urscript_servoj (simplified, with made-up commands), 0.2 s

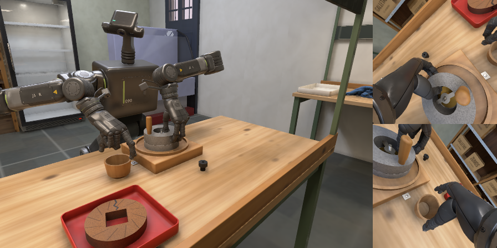R joints 72 81 -54 129 79 -65 22, 429 -281 81, 0 0 -100, 89 46 0, 96, tips 15 -11 123, 24 105 125, 6 106 126, -10 41 66, -21 39 60. L joints 116 6 -98 96 85 -82 90, 456 -80 90, -28 -1 -96, -96 0 28, 30, tips 15 -25 124, 24 -69 125, 6 -70 125, -10 -43 56, -22 -42 51. Torso joints 179. Base. Camera 1059 -585 394, -68 66 -31, 69 72 1
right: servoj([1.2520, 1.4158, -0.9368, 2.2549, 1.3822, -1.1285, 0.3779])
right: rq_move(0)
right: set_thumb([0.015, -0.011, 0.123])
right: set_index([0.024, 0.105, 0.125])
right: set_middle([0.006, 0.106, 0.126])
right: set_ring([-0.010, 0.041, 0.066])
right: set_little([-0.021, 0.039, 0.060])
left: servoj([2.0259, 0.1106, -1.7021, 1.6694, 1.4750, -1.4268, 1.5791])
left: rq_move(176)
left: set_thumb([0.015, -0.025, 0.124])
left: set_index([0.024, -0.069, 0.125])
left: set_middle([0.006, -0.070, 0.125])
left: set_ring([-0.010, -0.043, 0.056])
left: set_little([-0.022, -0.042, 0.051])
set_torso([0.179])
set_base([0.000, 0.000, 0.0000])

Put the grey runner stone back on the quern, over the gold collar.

right: set_thumb([0.015, -0.012, 0.124])
left: servoj([2.0281, 0.1106, -1.7022, 1.6753, 1.4709, -1.4276, 1.5839])
left: rq_move(184)
left: set_thumb([0.015, -0.024, 0.124])
left: set_little([-0.022, -0.042, 0.050])
set_base([0.000, 0.000, 0.0002])
